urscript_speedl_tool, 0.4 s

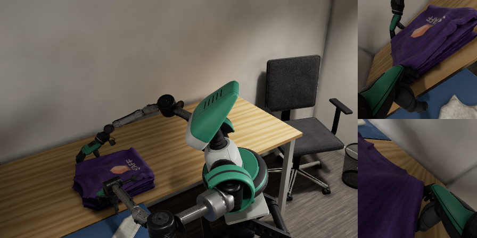R -516 1161 1542, -18 98 -10, -84 -20 -50, 70, tips 15 4 124, 20 89 125, 4 89 125, -13 90 122, -28 92 108. L -341 1162 1232, 2 100 -6, 52 -6 -85, 69, tips 15 -4 125, 21 -89 125, 4 -88 125, -13 -90 122, -27 -92 108. Base. Camera 1209, -2 50 86, 100 4 0

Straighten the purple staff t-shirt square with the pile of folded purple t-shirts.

speedl(in_tool([-0.009, 0.003, -0.017, 0.14, 0.01, 0.01]), a=5) # right
rq_move(73) # right
set_thumb([0.000, 0.000, 0.000]) # right
set_index([0.007, -0.001, 0.001]) # right
set_middle([0.000, 0.000, 0.000]) # right
set_ring([0.000, 0.000, 0.000]) # right
set_little([0.000, 0.000, 0.000]) # right
speedl(in_tool([-0.001, 0.005, -0.021, 0.00, 0.00, 0.00]), a=5) # left
rq_move(56) # left
set_thumb([0.000, 0.000, 0.000]) # left
set_index([0.000, 0.000, 0.000]) # left
set_middle([0.002, -0.003, -0.001]) # left
set_ring([0.000, 0.000, 0.000]) # left
set_little([0.000, 0.000, 0.000]) # left
set_base([0.000, 0.000, 0.000])
